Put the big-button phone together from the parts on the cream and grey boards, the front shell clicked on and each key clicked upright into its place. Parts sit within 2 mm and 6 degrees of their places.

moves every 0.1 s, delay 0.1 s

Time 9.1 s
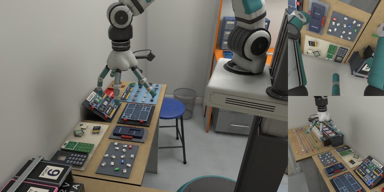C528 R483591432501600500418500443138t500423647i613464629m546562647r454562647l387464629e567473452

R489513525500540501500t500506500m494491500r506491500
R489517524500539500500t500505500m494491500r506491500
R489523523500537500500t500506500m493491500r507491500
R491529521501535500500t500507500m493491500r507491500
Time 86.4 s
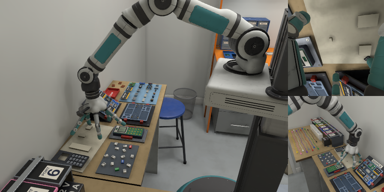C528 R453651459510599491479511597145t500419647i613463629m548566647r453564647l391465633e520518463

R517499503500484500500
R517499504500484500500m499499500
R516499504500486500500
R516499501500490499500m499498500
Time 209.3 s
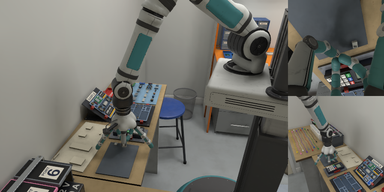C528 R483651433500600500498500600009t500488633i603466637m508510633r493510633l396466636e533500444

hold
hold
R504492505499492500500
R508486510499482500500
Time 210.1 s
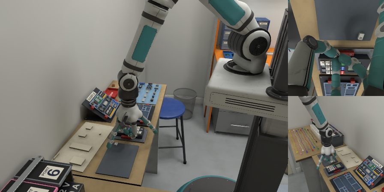C528 R490647441500600500442500582009t500488633i601467638m508510633r493510633l399467638e537494449

R520500524500453500500l501500501
R520500523500455500500
R515504518500464500500i499500501l500500499
R510508512500476500500
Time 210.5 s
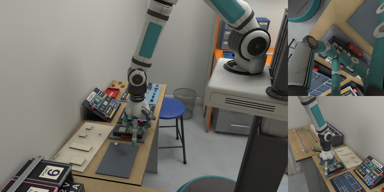C528 R497647450500600500407500536009t500488633i601468639m508510633r493510633l399467639e539492453

R505508506500487500500m497499499l500500499
R503506502i501500499l501500501
R501503500
R501502500m499499499r502498498l501500501
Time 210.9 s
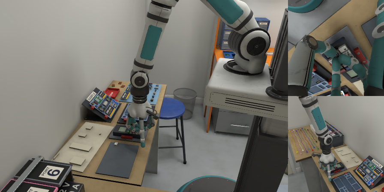C528 R499651452500600499402500520008t500488633i601468639m507510633r493510632l400467639e537494455

Rt500501499i500499500r501500500l500500499
Rt500500499i499500501m501501501r500501501
Rt500499500m501501501r499501501l499500499
Rm502502501r499502501
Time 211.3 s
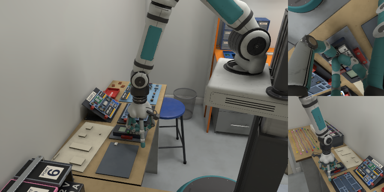C528 R499651452500600500402500521008t500487633i601467639m507510632r493510632l400467639e537494455

Rt500499500
Rt500498500m503504501r498504501
Rt500498500m503504502r497504502
R502499500m503504502r497504502
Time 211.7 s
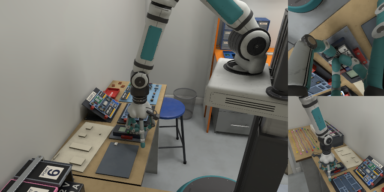C528 R499651452500600500402500521012t500486633i600467640m508512632r492511632l400467638e537494455

R505495500
R508492499m502503502r498503502
R507493499i504499497m500500501r499500500l497499498
Ri508498494m499498499r501499499l493498495
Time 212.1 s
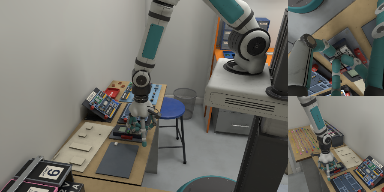C528 R501649451500600500402500521018t500485633i601467639m511515634r490514634l399467638e539492455

Ri509497493r501498499l492498495
R500499501i508497493m499498499l493498495
Ri505498495l495498495
Ri503499497l497499497
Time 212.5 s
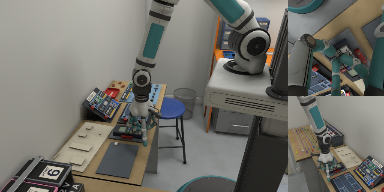C528 R501649451500600500402500521015t500485633i610464632m510513633r491513633l390465632e539492455

R498498499500505500500t500498500i504499496m501501500r499501500l498499498
R493496496500514500500i503499498
R487496492500525500500l496499496
R482497489500536500500i503499497
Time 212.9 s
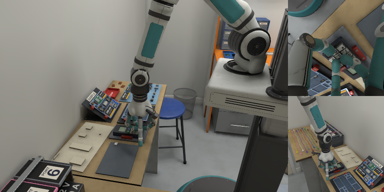C528 R498648450500600500406500534018t500483633i610464632m510513633r490513633l391465633e539492454

R478499487500542500500
R476500487500545500500
R475499487500546501500
R476499487500545501500
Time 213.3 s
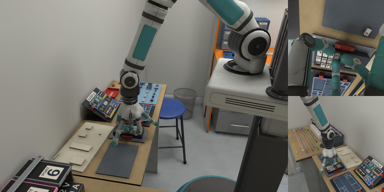C528 R487648444500600500452500588018t500483633i613463629m510514633r490514633l391465632e535496451

R477498486500545500500
R477499486500545500500
R479499488500541500500
R483499491500533501500
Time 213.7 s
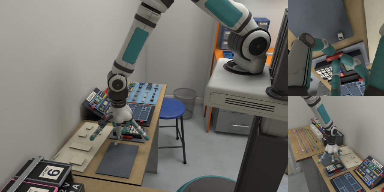C528 R477648439500600500507500600018t500483633i613463629m510514633r490514633l391465632e533499448

R489498494500522501500
R496499497
hold
hold
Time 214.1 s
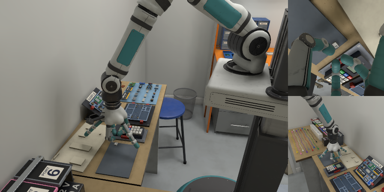C528 R473648437500600500533500594018t500483633i613463629m510514633r490514633l391465632e531502447

hold
R501509501500501500500
R502518501
R502519500
R502513500
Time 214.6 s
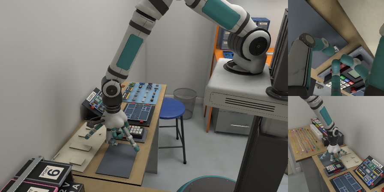C528 R473654437500600500534500594018t500483633i613463629m510514633r490514633l391465632e528506446

R502508500
R501505501
hold
hold
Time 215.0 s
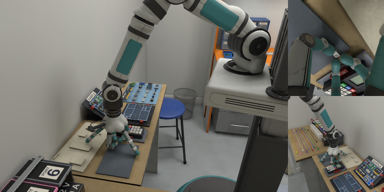C528 R473657437500600500534500594018t500483633i613463629m510514633r490514633l391465632e527508446

Rt500502500m498499500r501499500
Rt500505500m497496500r503496500
R501499500t500505500m497496500
Rt500505500m497495500r503496500
Rt500501499m499499499r501499499
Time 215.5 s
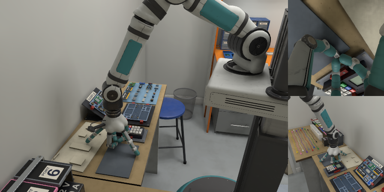C528 R473657437500600500534500594012t500487633i613463629m508511633r492511633l391465632e527508446

Rt500503497i497501503m498498497r502498497l499499499
Ri494502505l501500501
R501496501i494502505m499498498r501498498l502500502
R501492501i495502504l502501502
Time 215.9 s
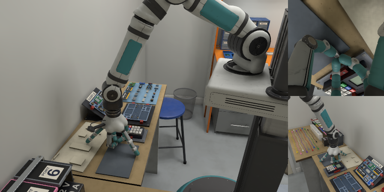C528 R473657437500600500534500594011t500487633i609465633m508511633r492512633l391465633e527507446

R501486500i494502504l502501502
R502483500i494502505
R501487500
hold
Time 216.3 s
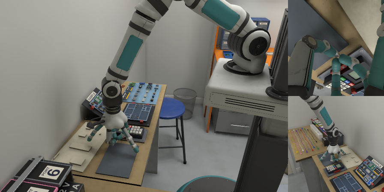C528 R473651437500600500534500594011t500487633i603467638m508511633r492512633l393466635e530504447

Ri499500500l501500501
Ri501500499
R502498501499499500500
R504491503499492500500i499500501
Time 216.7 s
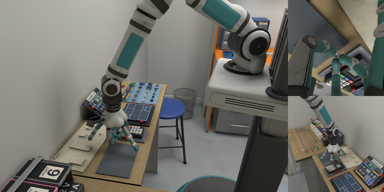C528 R473651437500600500534500594011t500487633i601467638m508511633r492512633l394466636e530503447

R506486505500483501500
R510489507500469501500
R514495509500457500500i500500499r501497498
R515499511500452500500
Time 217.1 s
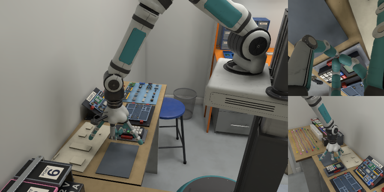C528 R475647438499600500508500600011t500487633i600467639m508511633r492512633l394466636e532500448

R514499511500450500500i500500499
R515499511500450500500
R515499511500450500500
R515499511500450500500
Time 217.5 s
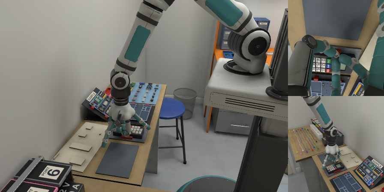C528 R482647443500600499440500580011t500487633i600467639m508511633r492512633l394466636e534497450

R515499511501449500500
R515499511501449500500
R515499510500450500500
R515499510500450500500
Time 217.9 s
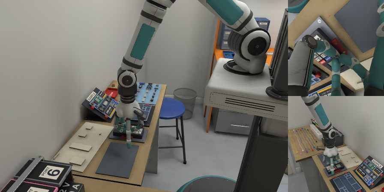C528 R488647448500600500400500508011t500487633i600467639m508511633r492512633l394466636e537494453

R515499511500450500500
R515499511500450500500
R515499511500450500500
R515500511500450500500
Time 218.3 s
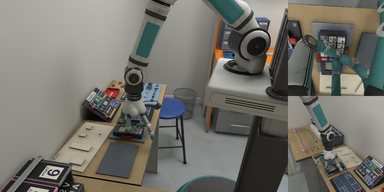C528 R494647452500600500421500438011t500487633i600467639m508511633r492512633l394466636e539492456

R515500510500452500500
R512504508500463500500
R508508505500475500500
R504508503501487500500
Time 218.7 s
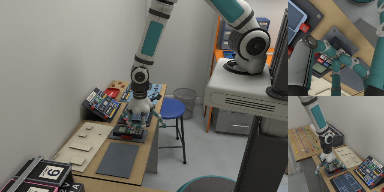C528 R500648456500600500472500404011t500487633i600467639m508511633r492512633l394466636e539492457

R502506501
R501504500500500500500
Rt500502499i500500501r500498499
R501501501t500501499i500500501m500499500r500499500
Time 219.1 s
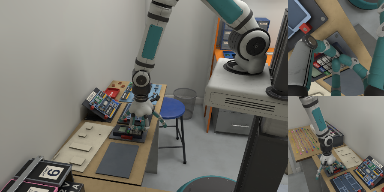C528 R500651456500600500479500402011t500487633i600467639m508511632r492511632l394466636e537493457

Rt500500499i499500500m500501501r500501501
Ri499500500r499501501
Rt500499500m501502501r499502501
Rt500498500
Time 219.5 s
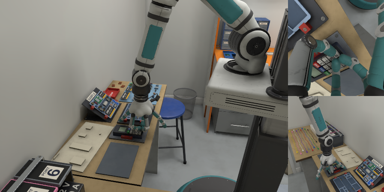C528 R500651456500600500479500402011t500486633i599468639m508511632r492511632l394466636e537493457

Rt500497500m503504501r497504501
Rm503505501r497505501
Rr496505502
Rt500499500m503504502
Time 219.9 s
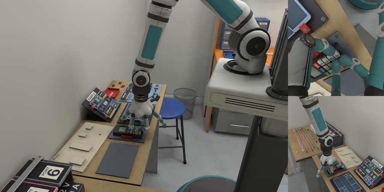C528 R500651456500600500479500402017t500483633i599467639m509513631r491513631l394466636e537494457

R501499500m502504502r497504502
R498495501m502503502r497503502
R495491502r498503502
R495493502i504499497m500499501r500499501l498499498
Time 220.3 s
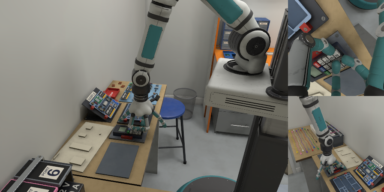C528 R499650456500600500479500402023t500483633i599467639m512517633r488517633l394466636e538493458

R499497501i509498494m499498500r502497500l496499496
Ri510497493m499497499r502497499l494498495
Ri508497494m499498499l495498495
R501497500500501500500i505498496l496499497
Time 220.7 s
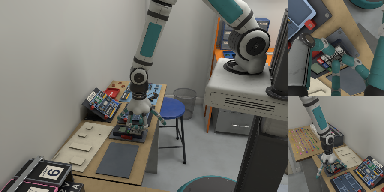C528 R498649456500600500479500402020t500483633i608465633m511515633r489515633l390464632e538492458

R499488499499507499500i503499497
R496481498499516498500
R491484497500531495500i501500499
R487493495501544492500i504499496
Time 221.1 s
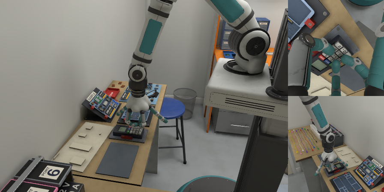C528 R497645456502600499467500405020t500483633i610464631m511515633r489515633l387463629e541490458

R485499494503550491500i504499496
R486500493504550491500
R486499493505550491500
R486499494506550491500i504499496
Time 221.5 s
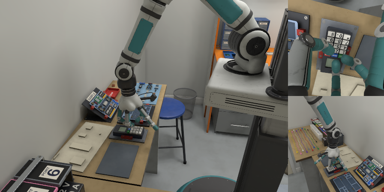C528 R491643453513599498415510448020t500483633i610464631m511515633r489515633l387464629e536494457

R488499495507545491500i504499496
R490499496507536492500
R494499498505523495500
hold
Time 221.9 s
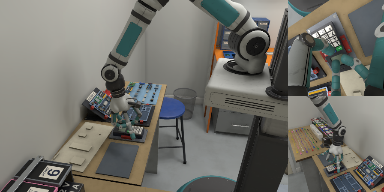C528 R486643451524597495404525512020t500483633i611464631m511515633r489515633l387464629e531500457

hold
hold
Rt500504502i497501502m500500503r501500503l506502505
R501500500t500515504i476509517m502504512r498504513l528511520
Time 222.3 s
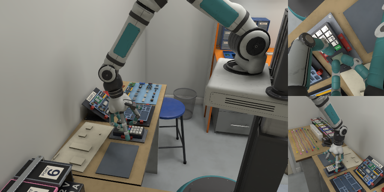C528 R485643450525597495406526520019t500483633i611464631m511514633r489515633l388464630e531501457

Rt500530503i447520525m502504518r499505518l552522526
R501499500t500535496i435525520m502503516r500504516l571529520
Rt500528492i447520510m501502510r500503510l562525509
Rt500515493i469512501m499499503r502500503l535514500
